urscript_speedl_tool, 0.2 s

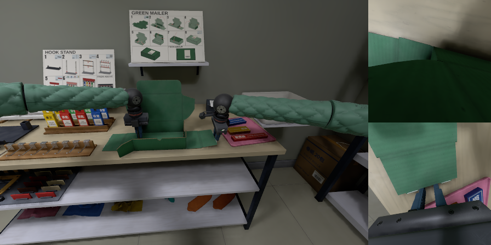R 166 440 645, 0 97 25, -9 -25 96, 22. L -235 440 656, 0 100 2, 100 0 9, 2. Base. Head -5 29. Camera 458, 0 48 87, 100 0 0

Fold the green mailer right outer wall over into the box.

speedl(in_tool([0.004, 0.002, -0.010, 0.02, 0.52, 0.62]), a=5) # right
rq_move(204) # right
speedl(in_tool([0.001, -0.002, 0.001, 0.00, 0.00, 0.00]), a=5) # left
rq_move(254) # left
set_base([0.000, -0.001, -0.01])
set_head([0.00, 0.00])
